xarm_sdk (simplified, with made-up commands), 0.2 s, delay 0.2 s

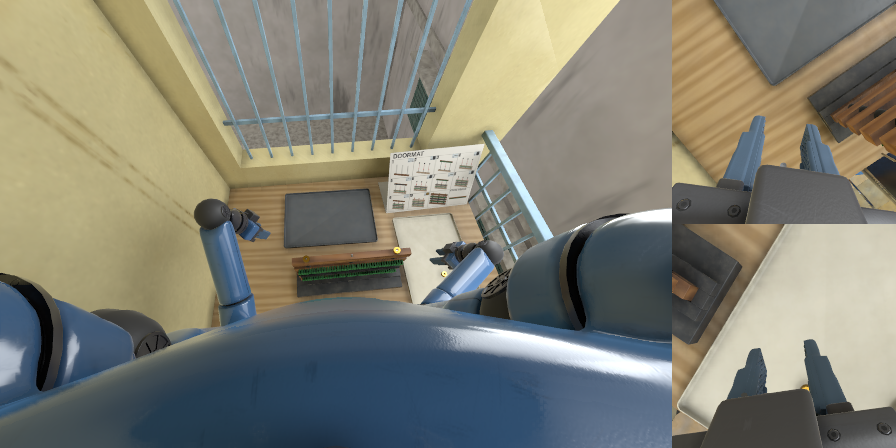R 330 -436 128, 27 26 -93, 68 -73 0, 38. L 425 212 308, 22 -22 -95, -71 -70 0, 36. Base. Camera 92 -6 988, 44 -4 -90, -10 -100 0
right.set_servo_cartesian([329.8, -435.8, 128.1, -179.9, -21.8, 43.0])
right.set_gripper_position(348)
left.set_servo_cartesian([425.5, 212.0, 307.9, -179.9, -18.0, -45.5])
left.set_gripper_position(329)
base.move(0.0, 0.0, 0.0)

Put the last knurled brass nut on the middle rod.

right.set_servo_cartesian([285.1, -494.9, 78.3, -180.3, -21.6, 44.5])
left.set_servo_cartesian([425.4, 212.0, 307.9, -179.9, -18.0, -45.5])
base.move(0.2, 0.1, 0.0)
